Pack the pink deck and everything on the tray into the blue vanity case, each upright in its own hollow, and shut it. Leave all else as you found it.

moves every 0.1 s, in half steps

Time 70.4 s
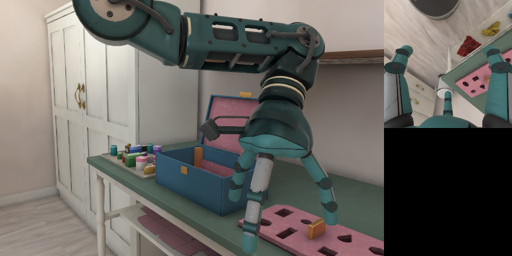C509 R531545349500600500551500586148t500416653i573542653m427542653e477476348

hold
R499498510500494500500t500506500i495497500m505497500
R497498525502486499500t500512500i490494500m510494500
R492496542504478500500i490494500m510494500
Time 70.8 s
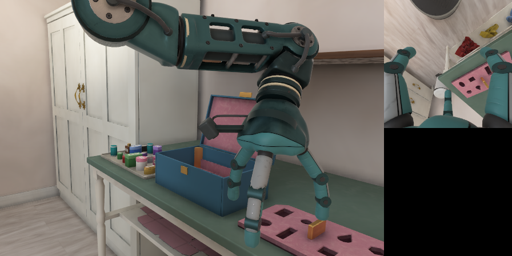C509 R531544352501600501545499589135t500424653i566538653m434538653e476476349

R491494555506470499500t500509500i491495500m509495500
R488492561506466499500t500506500i491495500m509495500
R483492561504464500500t500505500i491495500m509495500
R480492561504462500500t500505500i491495500m509495500
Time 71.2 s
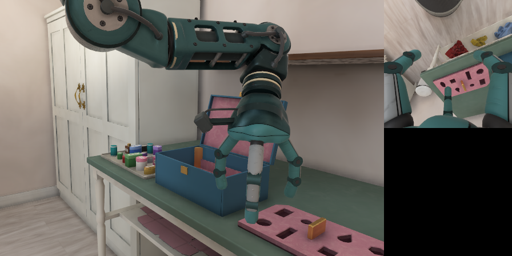C509 R528543366500600505521495598113t500433653i555532653m445532653e472477353

R478490560504462500500t500507500i491495500m509495500
R475490559504464500500t500508500i491495500m510495500
R474490558504464500500t500508500i490494500m510494500
R472490554504464500500t500508500i490494500m510494500
